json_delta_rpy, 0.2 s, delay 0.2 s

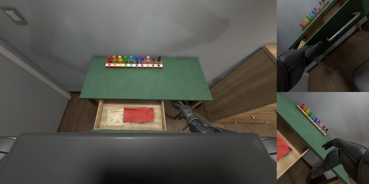R 296 -239 901, 25 3 -97, 96 13 26, 79, tips 12 -6 105, 20 85 106, 5 85 106, -8 34 55, -18 33 50. L 94 192 709, 14 0 -99, -99 1 -14, 24, tips 47 -87 63, 22 -118 84, 3 -128 86, -15 -122 82, -34 -103 72. Base. Head 0 62. Camera 114 0 1492, 47 0 -88, 0 -100 0

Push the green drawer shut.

{"right": {"position": {"x": -0.5, "y": -0.1, "z": 0.1}, "grip": 0.97}, "left": {"position": {"x": 6.0, "y": -0.1, "z": -4.3}}}
